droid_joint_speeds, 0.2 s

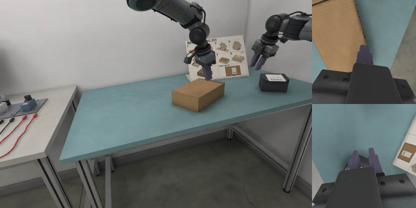R joints -11 7 -12 116 7 -84 -87, 427 -206 160, 35 0 -94, 93 7 35, 24. L joints 63 31 -91 93 -59 -16 48, 450 64 150, 5 -29 -96, -99 8 -7, 0. Torso joints 593. Base. Camera -196 567 408, 85 -30 -43, -37 -92 -10

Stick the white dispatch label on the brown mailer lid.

[-0.68, 0.97, -0.72, 0.30, 1.21, 1.61, 0.26, 0.74, 0.00, 0.00, 0.00, 0.00, 0.00, 0.00, 0.00, 1.00, -0.001, 0.000, 0.000, 0.00]
